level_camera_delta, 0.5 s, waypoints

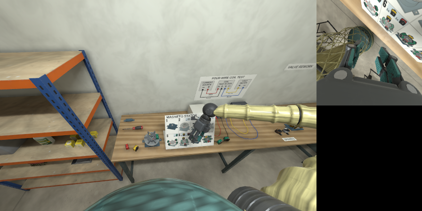R 255 656 398, -24 94 -25, 85 33 42, 49. Base. Camera 877, 0 66 75, 100 0 0

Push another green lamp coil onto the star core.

R696504501521522485503 B500500500
